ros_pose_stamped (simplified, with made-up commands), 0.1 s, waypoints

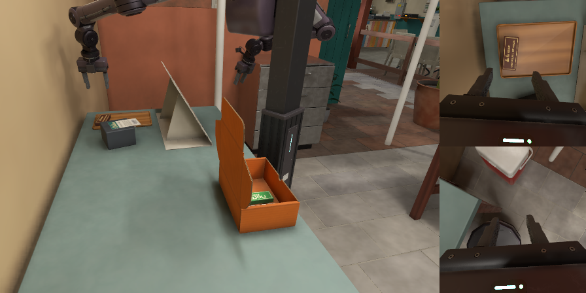R 312 -222 915, 38 0 -92, 0 -100 0, 48. L 535 479 965, 16 -14 -98, -64 -77 1, 68. Base. Camera -694 1042 1314, 60 -67 -45, -73 -68 4
right_pose: {position: {x: 0.3119, y: -0.2219, z: 0.9145}, orientation: {x: 0.981, y: -0.001, z: 0.194, w: 0.000}}
right_gripper: {position: 0.0475}
left_pose: {position: {x: 0.5348, y: 0.4789, z: 0.9649}, orientation: {x: 0.936, y: -0.336, z: 0.098, w: 0.038}}
left_gripper: {position: 0.0685}
base: {forward: 0.0000, left: 0.0000, turn_left: 0.000}

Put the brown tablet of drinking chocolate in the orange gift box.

right_pose: {position: {x: 0.3116, y: -0.2220, z: 0.9142}, orientation: {x: 0.981, y: -0.001, z: 0.194, w: 0.000}}
left_pose: {position: {x: 0.5439, y: 0.4733, z: 0.9228}, orientation: {x: 0.936, y: -0.335, z: 0.099, w: 0.036}}
base: {forward: 0.0002, left: -0.0001, turn_left: 0.000}
